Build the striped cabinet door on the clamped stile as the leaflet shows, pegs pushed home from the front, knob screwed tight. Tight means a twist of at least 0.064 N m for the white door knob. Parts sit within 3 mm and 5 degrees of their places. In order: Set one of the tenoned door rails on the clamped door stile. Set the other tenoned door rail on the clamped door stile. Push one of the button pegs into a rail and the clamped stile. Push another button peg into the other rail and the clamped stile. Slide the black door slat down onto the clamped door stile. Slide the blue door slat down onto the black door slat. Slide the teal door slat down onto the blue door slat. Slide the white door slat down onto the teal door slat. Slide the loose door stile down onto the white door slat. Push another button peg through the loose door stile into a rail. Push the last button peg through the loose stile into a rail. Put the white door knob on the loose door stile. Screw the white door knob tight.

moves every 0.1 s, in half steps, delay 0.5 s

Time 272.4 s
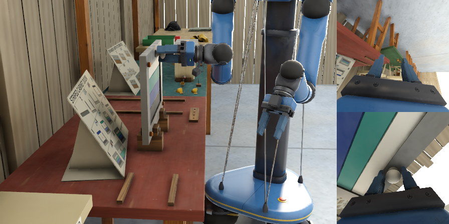C518 R486556600400500509493440420047e553590667 L574613535460579454574498433048e630601626

R500500500604500493500
R500500500604500493500
R501498502604500493500
R501498502604500493500
R500500500604500493500
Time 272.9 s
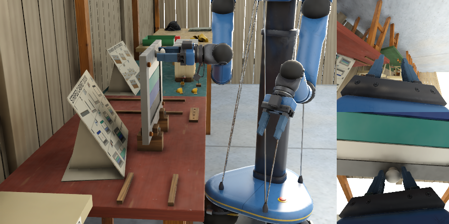C518 R486556600400500509491535407047e553590667 L574613535460579454574498433048e630601626

R500500500604500493500
R500500500604500493500
R500500500604500493500
R500500500604500493500
R501498502602500493500
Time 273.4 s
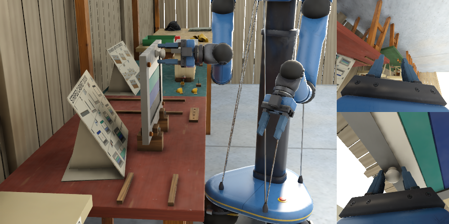C518 R486556600400500508498597477047e553590667 L574613535460579454574498433048e630601626

R501498502604500493500
R500500500604500493500
R500500500604500493500
R500498500604500493500
R500498500597500493500
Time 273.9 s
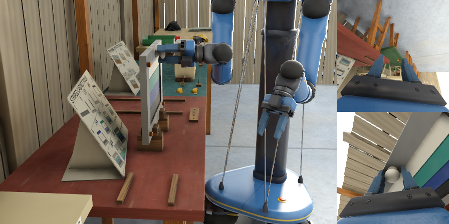C518 R486556600400500508506572569047e553590667 L574613535460579454574498433048e630601626

R500500500581498494500
R501500502556498497500
R501500502527500499500
hold
hold
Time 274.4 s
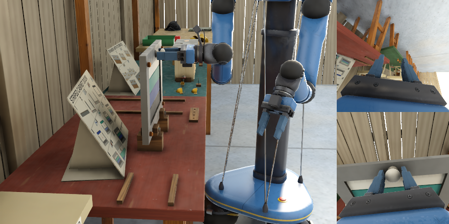C518 R486556600400501509509482598047e553590667 L574613535460579454574498433048e630601626

R500498500500500500487
hold
hold
hold
hold
